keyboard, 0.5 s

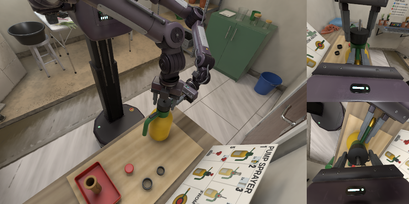R 78 482 404, 0 100 0, 94 0 -33, 66. L 114 517 437, -73 26 -63, -66 0 76, 16. Base. Camera 729, 5 76 65, 100 -7 0

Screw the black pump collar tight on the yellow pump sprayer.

R> d1 x22 L> x16
